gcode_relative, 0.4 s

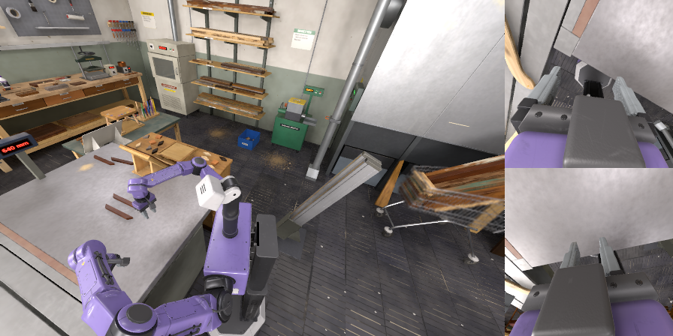R 503 -160 251, 0 0 -100, -42 -91 0, 37. L 503 160 253, 0 0 -100, 0 -100 0, 94. Base. Camera 11 423 1115, -4 -77 -64, -100 -3 10

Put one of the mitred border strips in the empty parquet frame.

M100 (base) 99.0 1.2 1.3
